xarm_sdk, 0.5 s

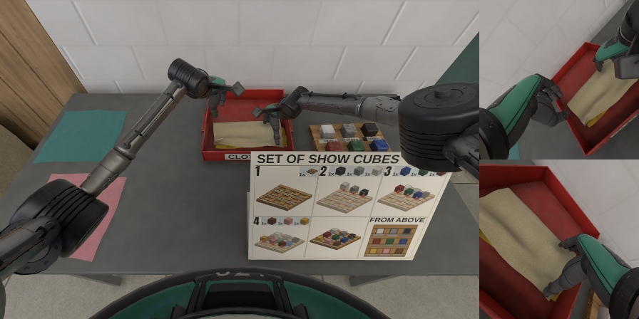R 625 -114 28, -6 -4 -100, 96 25 -7, 96, tips 15 -12 123, 21 101 126, 4 106 126, -13 107 122, -27 102 104. L 597 65 158, 9 0 -100, -96 25 -9, 32, tips 15 -24 124, 21 -71 125, 4 -70 125, -13 -71 121, -28 -73 109. Base. Head 0 54. Camera 79 0 620, 58 0 -82, 0 -100 0
right.set_servo_cartesian([625.5, -114.2, 28.5, -176.1, 1.1, 104.8])
right.set_gripper_position(850)
right.move_thumb(15.0, -11.9, 123.0)
right.move_index(21.1, 101.2, 125.6)
right.move_middle(3.8, 106.0, 125.6)
right.move_ring(-12.6, 106.7, 121.5)
right.move_little(-27.2, 101.8, 103.6)
left.set_servo_cartesian([597.2, 65.4, 157.7, -175.0, 1.5, -104.5])
left.set_gripper_position(281)
left.move_thumb(15.1, -23.7, 124.3)
left.move_index(20.6, -70.6, 125.1)
left.move_middle(3.6, -70.3, 125.3)
left.move_ring(-12.9, -71.0, 121.4)
left.move_little(-27.6, -72.7, 109.0)
base.move(0.0, 0.0, 0.0)
head.move(0.0, 54.0)

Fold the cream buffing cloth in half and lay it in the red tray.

right.set_servo_cartesian([618.3, -113.8, 35.9, -175.2, 0.9, 104.8])
right.move_thumb(15.1, -12.0, 123.0)
right.move_index(21.3, 105.4, 123.6)
right.move_middle(3.8, 106.2, 125.6)
right.move_ring(-12.5, 106.6, 121.6)
right.move_little(-27.6, 104.2, 102.5)
left.set_gripper_position(282)
left.move_thumb(15.3, -23.4, 124.3)
left.move_middle(3.7, -70.3, 125.3)
left.move_ring(-12.8, -71.1, 121.4)
left.move_little(-27.6, -72.9, 109.0)
base.move(0.0, -0.1, 0.0)
head.move(-0.2, 53.9)
